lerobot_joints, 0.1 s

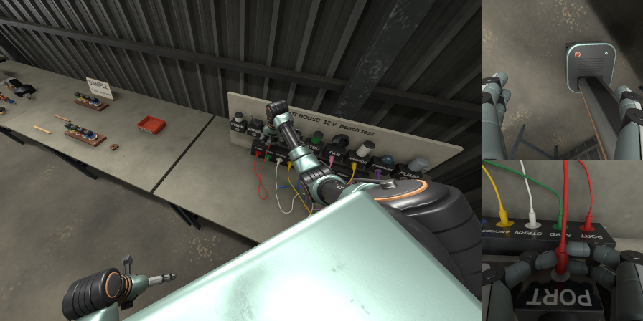R joints 26 22 80 16 -100 -53, 564 -416 176, 11 -10 -99, 67 74 0, 7, tips 0 -14 129, 12 11 130, -12 10 130. L joints -33 7 139 7 -105 91, 232 247 131, 0 -1 -100, -9 -100 1, 126, tips 0 75 145, 12 -74 147, -12 -74 147. Torso joints 906. Base. Head -26 53. Camera 118 -32 799, 54 -26 -80, -44 -90 0
{"right_j1.pos": 26.5, "right_j2.pos": 22.4, "right_j3.pos": 79.7, "right_j4.pos": 15.5, "right_j5.pos": -100.2, "right_j6.pos": -53.0, "right_grip.pos": 6, "right_thumb_x.pos": 0.0, "right_thumb_y.pos": -13.7, "right_thumb_z.pos": 129.0, "right_index_x.pos": 11.5, "right_index_y.pos": 10.8, "right_index_z.pos": 129.7, "right_middle_x.pos": -11.5, "right_middle_y.pos": 10.1, "right_middle_z.pos": 130.2, "left_j1.pos": -33.4, "left_j2.pos": 7.2, "left_j3.pos": 138.7, "left_j4.pos": 7.0, "left_j5.pos": -105.1, "left_j6.pos": 90.8, "left_grip.pos": 100, "left_thumb_x.pos": 0.0, "left_thumb_y.pos": 75.1, "left_thumb_z.pos": 145.4, "left_index_x.pos": 11.5, "left_index_y.pos": -74.1, "left_index_z.pos": 146.5, "left_middle_x.pos": -11.5, "left_middle_y.pos": -74.1, "left_middle_z.pos": 146.5, "t1.pos": 905.6, "forward.pos": 0.0, "left.pos": 0.0, "turn_left.pos": 0.0, "pan.pos": -25.8, "tilt.pos": 53.4}

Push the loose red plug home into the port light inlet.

{"right_j1.pos": 28.3, "right_j2.pos": 22.8, "right_j3.pos": 76.6, "right_j4.pos": 15.4, "right_j5.pos": -98.9, "right_j6.pos": -54.1, "right_grip.pos": 0, "right_thumb_x.pos": 0.0, "right_thumb_y.pos": 4.3, "right_thumb_z.pos": 116.9, "right_index_x.pos": 11.5, "right_index_y.pos": -5.2, "right_index_z.pos": 119.7, "right_middle_x.pos": -11.5, "right_middle_y.pos": -6.9, "right_middle_z.pos": 118.2, "left_j1.pos": -33.0, "left_j2.pos": 6.4, "left_j3.pos": 138.5, "left_j4.pos": 6.4, "left_j5.pos": -105.5, "left_j6.pos": 90.2, "left_grip.pos": 100, "left_thumb_x.pos": 0.0, "left_thumb_y.pos": 75.2, "left_thumb_z.pos": 145.4, "left_index_x.pos": 11.5, "left_index_y.pos": -74.1, "left_index_z.pos": 146.5, "left_middle_x.pos": -11.5, "left_middle_y.pos": -74.1, "left_middle_z.pos": 146.5, "t1.pos": 905.7, "forward.pos": -0.1, "left.pos": 0.0, "turn_left.pos": 0.0, "pan.pos": -25.8, "tilt.pos": 53.3}
